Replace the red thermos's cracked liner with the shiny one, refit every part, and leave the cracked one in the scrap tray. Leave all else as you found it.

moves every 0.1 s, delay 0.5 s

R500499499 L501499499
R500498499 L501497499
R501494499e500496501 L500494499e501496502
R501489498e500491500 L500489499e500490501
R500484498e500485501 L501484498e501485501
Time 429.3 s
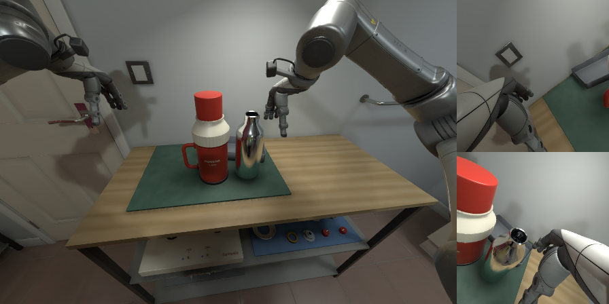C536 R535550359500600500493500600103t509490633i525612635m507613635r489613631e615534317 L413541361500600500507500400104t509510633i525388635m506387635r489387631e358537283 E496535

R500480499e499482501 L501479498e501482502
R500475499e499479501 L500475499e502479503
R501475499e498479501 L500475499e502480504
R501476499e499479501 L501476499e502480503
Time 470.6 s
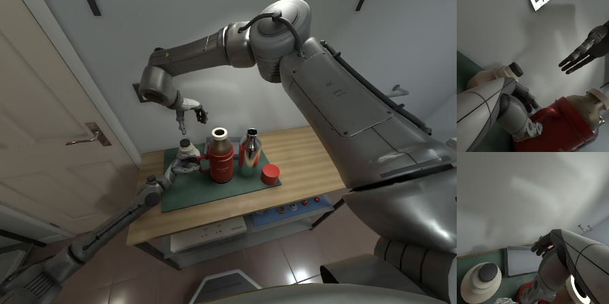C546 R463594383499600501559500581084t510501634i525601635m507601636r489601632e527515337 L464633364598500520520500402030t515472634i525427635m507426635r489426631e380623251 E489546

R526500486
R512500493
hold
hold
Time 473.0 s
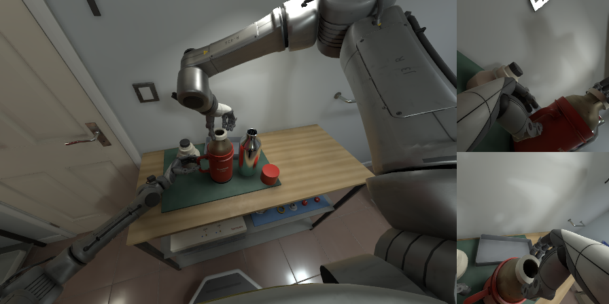C546 R491593369500600499560500580059t513513634i525588635m506589635r489590631e553505338 L464633364598500520520500402030t515472634i525427635m507426635r489426631e380624251 E489546

Rt501511500i500497500m500501500
Rt501517498i500492499m500499499
Rt501515498m500496499
Rt501514498i499490499m500494499r500498500
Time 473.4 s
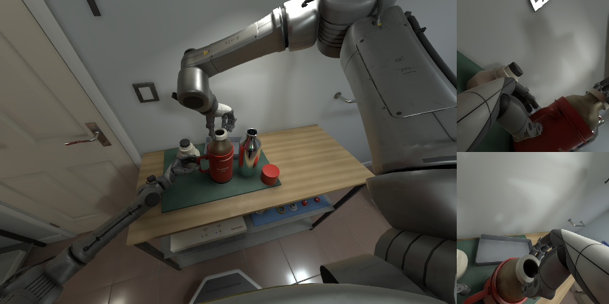C546 R491593369500600499560500580056t512513634i525585635m506584635r489584631e553505338 L464633364598500520520500402030t515472634i525427635m507426635r489426631e380624251 E489546

Rt501513499i499489499
Rt501513499
Rt501514499
Rt501515498i499491499
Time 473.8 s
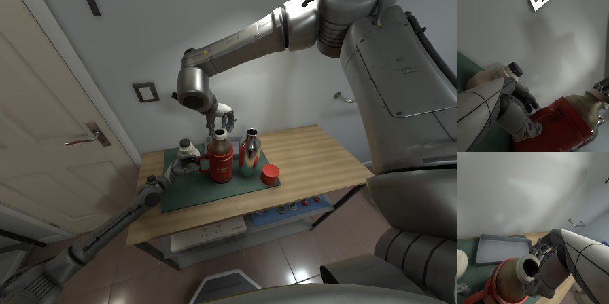C546 R491593369500600499560500580053t513517634i525586635m506586635r489581631e553505338 L464633364598500520520500402030t515472634i525427635m507426635r489426631e380624251 E489546

Rt501515498
R501497499t501515498
R501494499t501515498
R501486498t501515498
R502479496t501515498
R506476490t501515498
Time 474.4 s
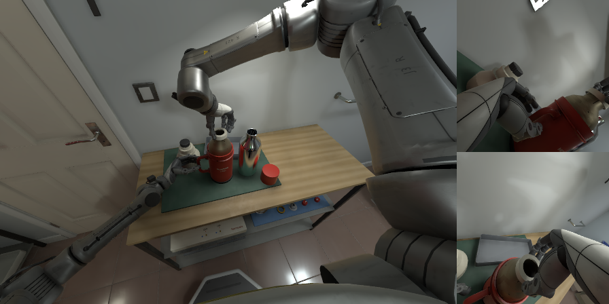C546 R491593369500600499560500580052t513516634i525585636m506585635r489579631e553505338 L464633364598500520520500402030t515472634i525427635m507426635r489426631e380624251 E489546

R511478482t501515498
R517493471t501515498
R521511465t501515498
R520528466500500500500t501515498
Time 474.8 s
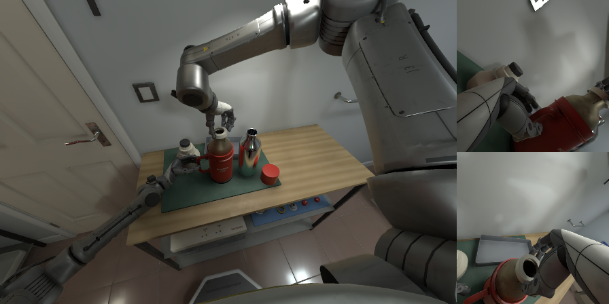C546 R491590369500600499560500580052t513516634i525585636m506585635r489579631e553503337 L464633364598500520520500402030t515472634i525427635m507426635r489426631e380624251 E489546

R517539470t501515498
R512547478t501515498e490522512
R508552485t501515498e485528514
R504554491t501515498e483533515
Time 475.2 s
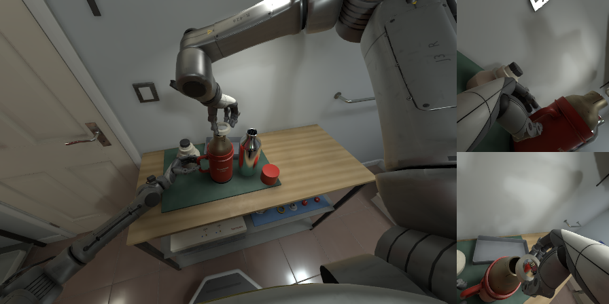C546 R496583359500600500560500580052t513516634i525585636m506585635r489579631e560498334 L464633364598500520520500402030t515472634i525427635m507426635r489426631e380624251 E489546

R503553496t501515498
R502554498t501515498
R501554498t501515498
R501554499t501515498
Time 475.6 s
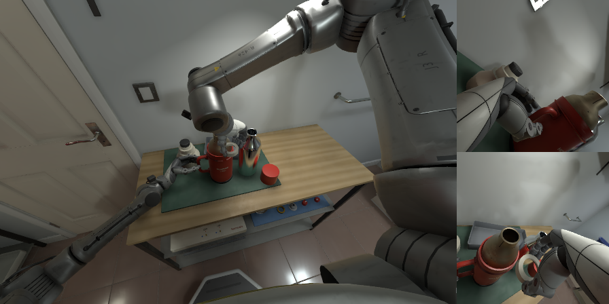C546 R502598349500600500560500580052t513516634i525585636m506585635r489579631e559504337 L464633364598500520520500402030t515472634i525427635m507426635r489426631e380623251 E489546

R501553499t501515498
R501551499t501515498
R501546499t501515498
R501535499t501515498
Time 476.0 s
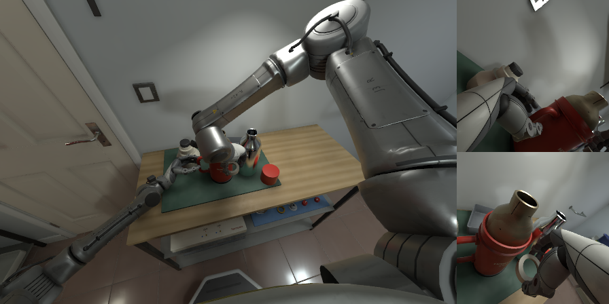C546 R503622347500600500560500580052t513516634i525585636m506585635r489579631e552519343 L464634364598500520520500402030t515472634i525427635m507426635r489426631e380623251 E489546

R501523499t501515498
R501511499t501515498
Rt501515498
Rt501515498
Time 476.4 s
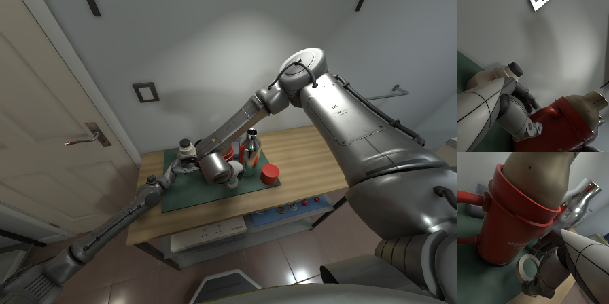C546 R503646347500600499560500580052t513516634i525585636m506585635r489579631e546538346 L464634364598500520520500402030t515472634i525427635m507426635r489426631e380624251 E489546

Rt501515498
Rt501515498
Rt501515498
Rt501515498
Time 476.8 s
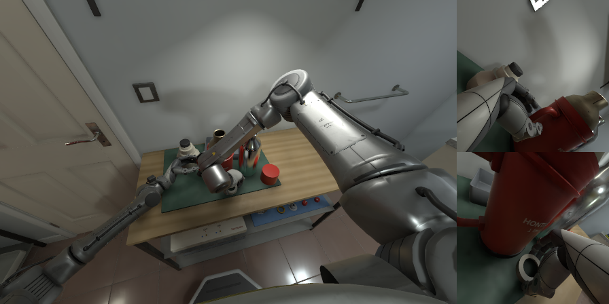C546 R503658347500600500560500580052t513516634i525585636m506585635r489579631e543547347 L464633364598500520520500402030t515472634i525427635m507426635r489426631e380623251 E489546

Rt501515498
Rt501513498i499492499m500497500
Rt500505500i499497500m500499500
R501500499500499500500t500499500i500501500m500501500
Rr500501500
Ri500501500m500501500r500502500
R501497499t500499500i500501500m500501500
R501494499t500498500i500502500m500502500r500503500
R501483500t499494500i500506500m500506500r500507500
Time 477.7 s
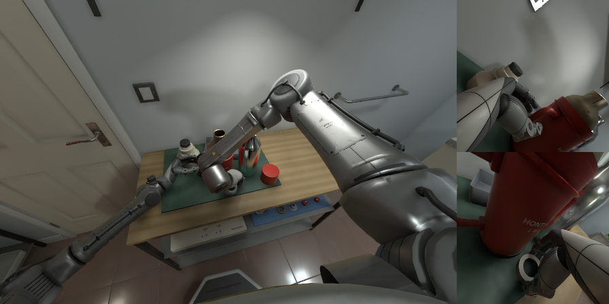C546 R503658347500600500559500580054t513515634i525586636m506586635r489579631e543547347 L464633364598500520520500402030t515472634i525427635m507426635r489426631e380623251 E489546

R501471499t499493500i500507500m500508500r500513500
R501458498t499495500m500506500
R501449499
R501445499
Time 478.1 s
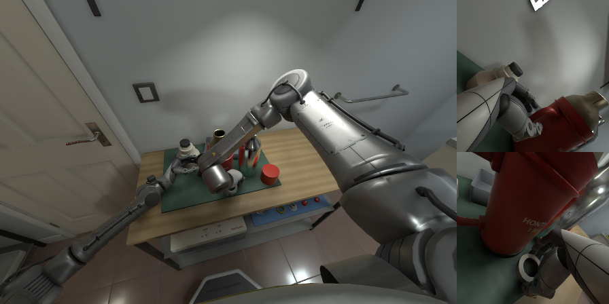C546 R503657346500600500559500581056t513514634i525587636m506587635r489581631e543547347 L464633364598500520520500402030t515472634i525427635m507426635r489426631e380623251 E489546

R501445499500500500500r500501500
R501445500
R500444501
R498445504500500500500
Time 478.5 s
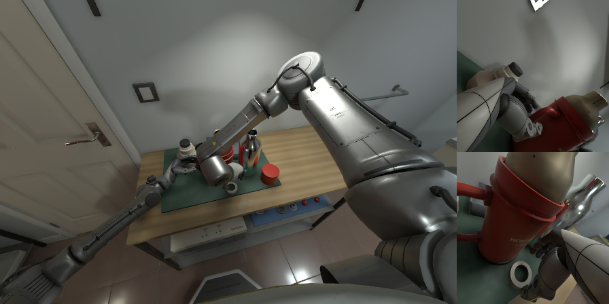C546 R503640347500600500559500581070t512508634i525594636m506594635r489594631e547533346 L464633364598500520520500402030t515472634i525427635m507426635r489426631e380623251 E489546

R497447507e514465486
R496454508500495500500
R496464508500488500500
R496472508500483500500
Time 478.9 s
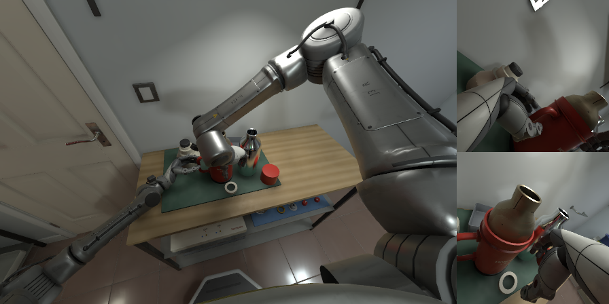C546 R503616347500600500559500581070t511507634i525594636m506594635r489594631e554515342 L464633364598500520520500402030t515472634i525427635m507426635r489426631e380623251 E489546

R497476508500482500500
R497477509500482500500
R496477509500481500500
R495477510500481500500
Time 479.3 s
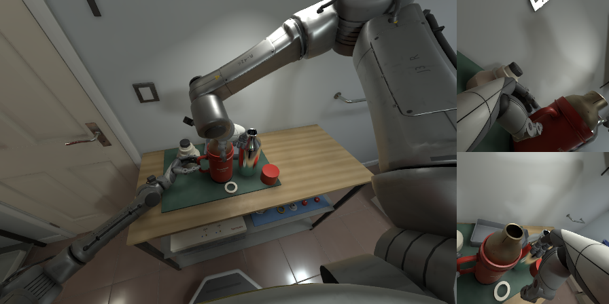C546 R501596350500600500552500585070t511507634i525594636m506594635r489595631e561502336 L464633364598500520520500402030t515472634i525427635m507426635r489426631e380623251 E489546

R494478511501482500500
R494479512501482501500
R494480512500481501500
R493482514500481500500e515501496
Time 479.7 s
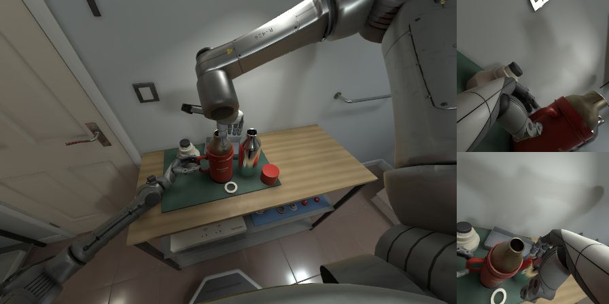C546 R499586355500600500526500597070t511507634i525594636m506594635r489595631e570497332 L464633364598500520520500402030t515472634i525427635m507426635r489426631e380623251 E489546

R492486516500482500500
R492498515500482501500
R494511513500481501500
R496520508500481501500
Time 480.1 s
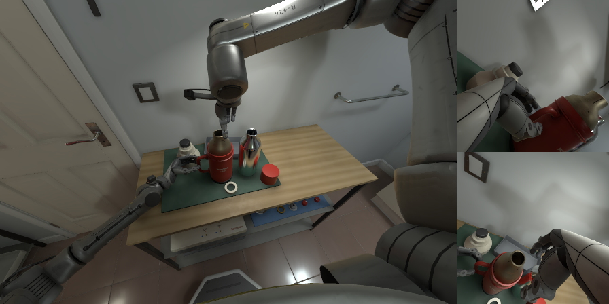C546 R495577360500600500498500600070t511507634i525594636m506594635r489595631e578496330 L464633364598500520520500402030t515472634i525427635m507426635r489426631e380623251 E489546

R499524504500482501500
R500525501501482501500
R500524499501482500500
R501516498500488500500
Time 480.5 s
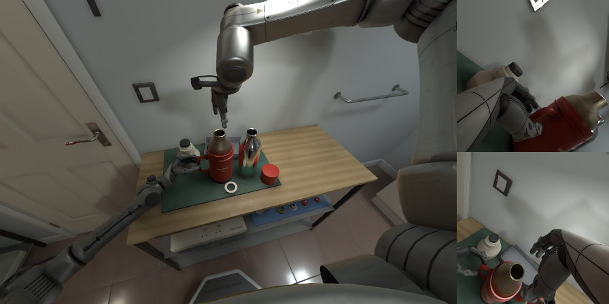C546 R492576367500600500470500595070t511507634i525594636m506594635r489595631e583500330 L464633364598500520520500402030t515472634i525427635m507426635r489426631e380624251 E489546

hold
R500500498500499501500
R500499498
hold
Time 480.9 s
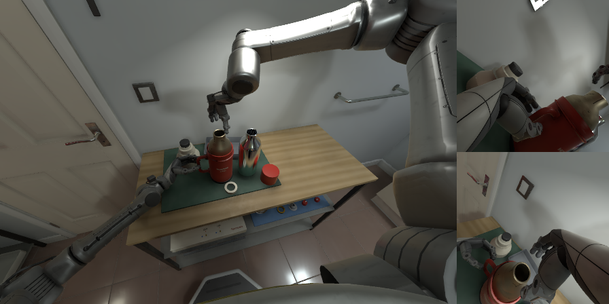C546 R491586368500600501444500583070t511507634i525594636m506594635r489595631e587509333 L464633364598500520520500402030t515472634i525427635m507426635r489426631e380624251 E489546

hold
hold
hold
R499500499
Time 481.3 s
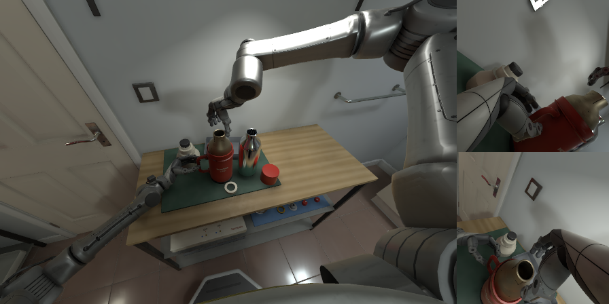C546 R491588368500600501441499581070t511507634i525594636m506594635r489595631e589510333 L464633364598500520520500402030t515472634i525427635m507426635r489426631e380624251 E489546

hold
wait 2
R501503498t500502500i500498500m500497500r500497500
R501509498499500499500t501504500i500496500m500495500r500495500
R501514499i500495500r500495500e496504504
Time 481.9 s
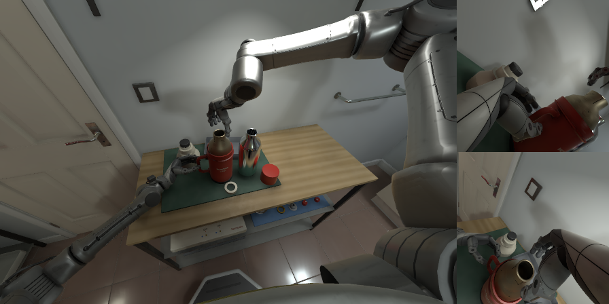C546 R491588369499600501441499581070t511507634i525594636m506594635r489595631e588511333 L464633364598500520520500402030t515472634i525427635m507426635r489426631e380624251 E489546

R501516500t501504500i500495500m500495500r500495500
R500512499t501504500i500495500m500495500r500495500
R500508498t501504500i500495500m500495500r500495500
R501503498t501504500i500495500m500495500r500495500
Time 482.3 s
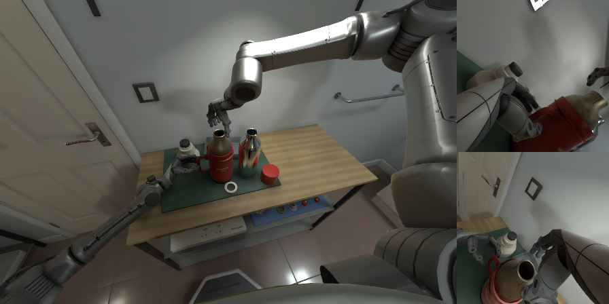C546 R491589368500600500441499581069t512508634i525593636m506593635r489593631e588511333 L464633364598500520520500402030t515472634i525427635m507426635r489426631e380624251 E489546

R501501498t501504500i500495500m500495500r500495500
Rt501504500i500494500m500495500r500495500
Rt501504500i500494500m500495500r500495500
Rt501504500i500494500m500495500r500495500
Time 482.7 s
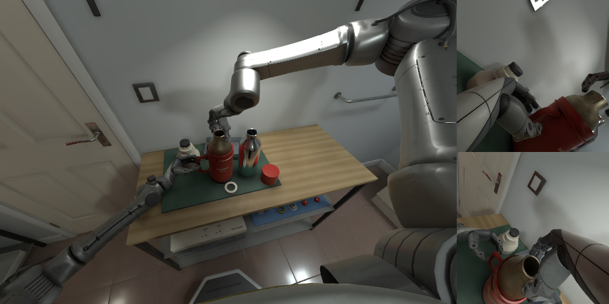C546 R491596368500600499441501581056t513514634i525586636m506586635r489586631e586513335 L464633364598500520520500402030t515472634i525427635m507426635r489426631e380623251 E489546

Rt500499500i500499500m500495500r500495500
Rt500506499i499496499m500499500r500495500
Rt501519497i499490498m500497499
Rt503531493i498484496m500494498
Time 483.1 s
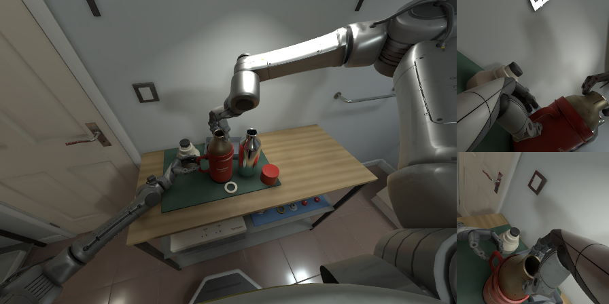C546 R491596368500600500441501581046t513518634i525580636m506580635r489580631e587514335 L464633364598500520520500402030t515472634i525427635m507426635r489426631e380624251 E489546

Rt503532491i498482495m500492497
Rt503532491i498479495m500489497r500499500
Rt502531492r500498500
Rt502530492
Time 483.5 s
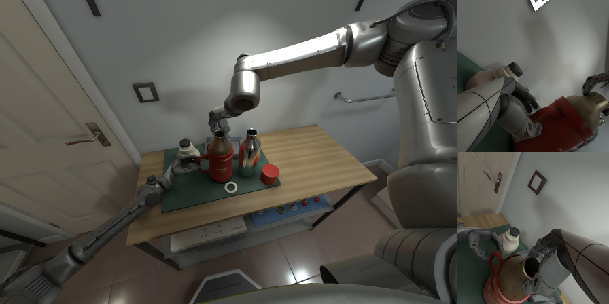C546 R491596368500600500441501581044t513518634i525578636m506578636r489575631e587514335 L464633364598500520520500402030t515472634i525427635m507426635r489426631e380623251 E489546

Rt502530491
Rt502531491
Rt502531491
R500497499t502531491
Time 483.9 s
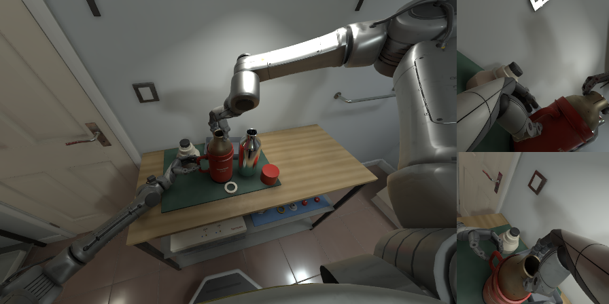C546 R491596368500600500441500581040t514522634i525579636m506579635r489573631e586514335 L464633364598500520520500402030t515472634i525427635m507426635r489426631e380623251 E489546

R500494499t502531491
R500488499t502531491
R501481499t502530491
R501471498t502530491
R501464498t502530491
R500456498t502530491
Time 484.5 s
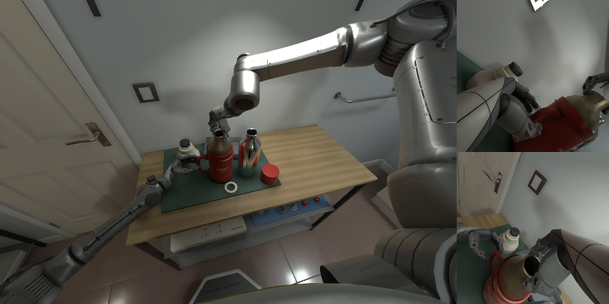C546 R491596368500600499441501581040t514522634i526579636m507578636r489572631e587513335 L464633364598500520520500402030t515472634i525427635m507426635r489426631e380623251 E489546

R500450499t502530491e504482490
R500447499t502530491e503481489
R501448498t502530491e502484490
R501455498t502530491m500488496e501488492
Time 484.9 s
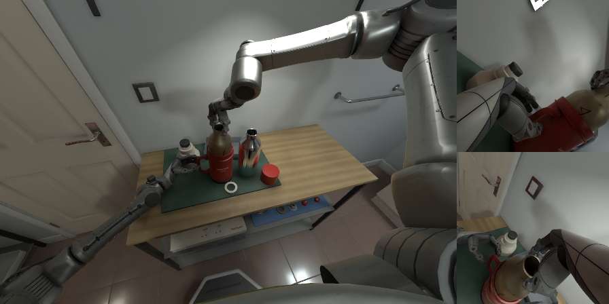C546 R491585368500600500441500581040t514522634i526579636m507579636r489572631e589509332 L464633364598500520520500402030t515472634i525427635m507426635r489426631e380624251 E489546

R501462499t502530491e500490494
R501471500500500501500t502530491
R501478503t502530492
R504486510501502500500t502530491i497479494
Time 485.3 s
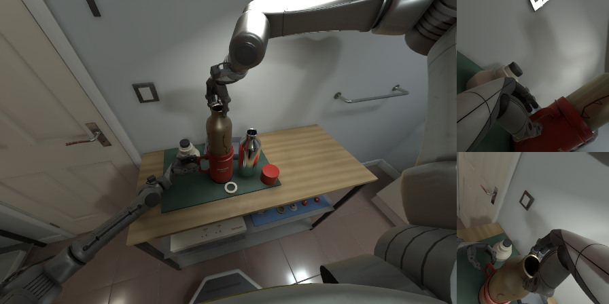C546 R491563368500600500441500581040t514522634i526579636m507579636r489572631e590501327 L464633364598500520520500402030t515472634i525427635m507426635r489426631e380623251 E489546

R506491518500504500500t502530491
R509494527500504500500t502530491
R512497535500504500500t502530491
R514502540501504500500t502531491
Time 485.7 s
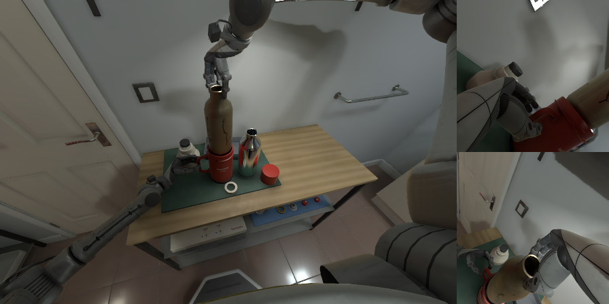C546 R491550369499600500441500581040t514522634i526579636m507578635r489572631e591497325 L464633364598500520520500402030t515472634i525427635m507426635r489426631e380624251 E489546

R514508540501504500500t502531491e494511510
R511517533501504500500t502531491e493512510
R509528526501504500500t502531491e494516511
R507538522501504500500t502531491e494519512
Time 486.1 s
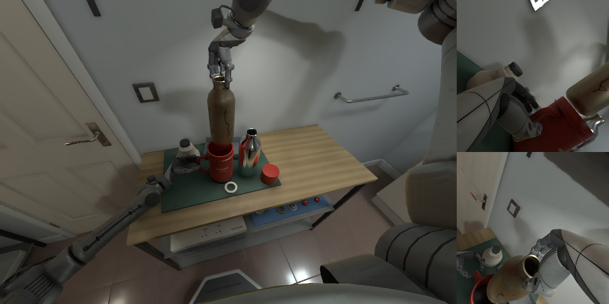C546 R495548381500600499446500584040t514521634i525578636m507578635r489572631e590499327 L464633364598500520520500402030t515472634i525427635m507426635r489426631e380624251 E489546

R507545520501504500500t502531491
R506548518501504500500t502531491
R506548518501504500500t502531491
R506546516501504500500t502531491
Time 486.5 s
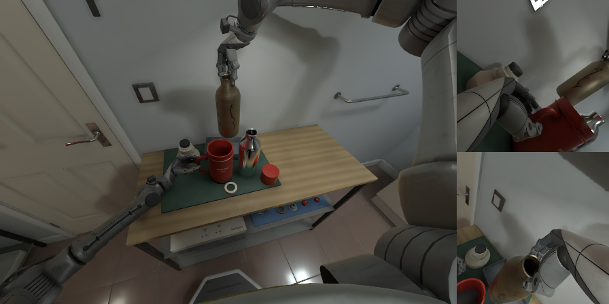C546 R499554395500600499450500587040t514521634i525578636m507578635r489572631e589503329 L464634363598500520520500402030t515472634i525427635m507426635r489426631e379623251 E489546

R504544513500504501500t501530491
R503537509500503501500t501530491
R502530504501502500500t501531491e492514507
R501520501t501531491e493509505
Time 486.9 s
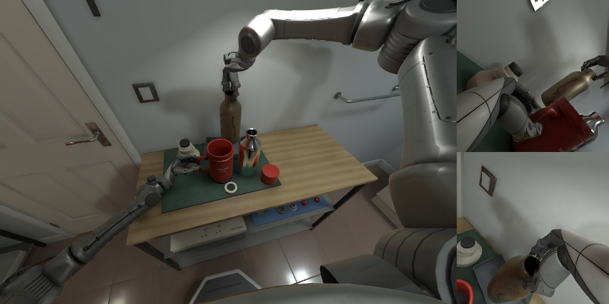C546 R503577406500600500456500590040t514521634i525578636m507578635r489572631e587514335 L464634364598500520520500402030t515472634i525427635m507426635r489426631e380623251 E489546

R500513499t501531491e495508504
R500506498t501531491
Rt501531491
Rt501531492
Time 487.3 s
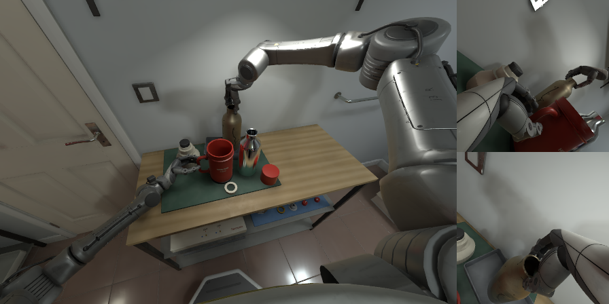C546 R504595410500600499460500592040t514521634i525578636m507578635r489572631e584522338 L464634363598500520520500402030t515472634i525427635m507426635r489426631e379624250 E489546

Rt501531492
R500498499t501531492
Rt501531492
Rt501531492
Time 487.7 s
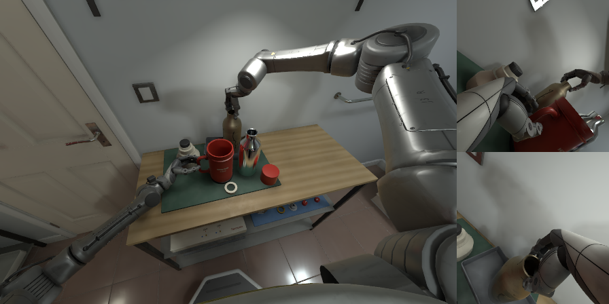C546 R504598411500600500460500592040t514521634i525578636m507578635r489572631e584524339 L464634363598500520520500402030t515472634i525427635m507426635r489426631e379623251 E489546

Rt501531491
Rt501531491
Rt501531491
Rt501531492
Rt501531492
Rt501530492i498481495m499490497
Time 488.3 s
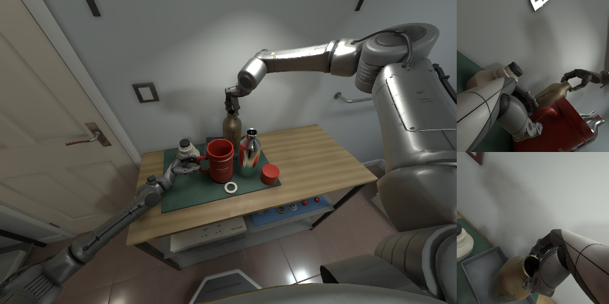C546 R504598411500600500460500592040t514521634i525578636m507578635r489572631e584524339 L464634363598500520520500402030t515472634i525427635m507426635r489426631e379623251 E489546

R500499498t500515497i499491498m500495498
R501500498500499500500t500499500i500500501m501500500
Ri500501500m501501500r500501500
hold
R500499499t500500499i500501499m500501500r500502500
R500496499t500499500i500501500m500501500r500503500
R500486498t499496500i500505500m499505500r500506500
R501473496t499493500i500508500m499509500r500513500
